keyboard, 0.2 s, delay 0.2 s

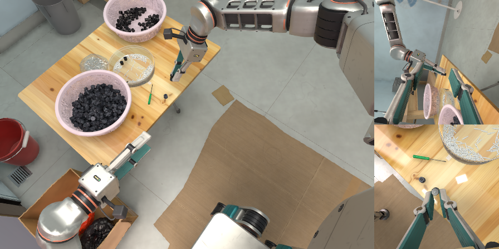R -41 758 533, -38 92 -15, -29 3 96, 13. L -117 630 217, 59 22 77, -13 97 -18, 54. Camera 1383, 0 92 40, 100 0 0

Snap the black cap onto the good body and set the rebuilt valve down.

R> d3 f14 w26 e4 l1 x12
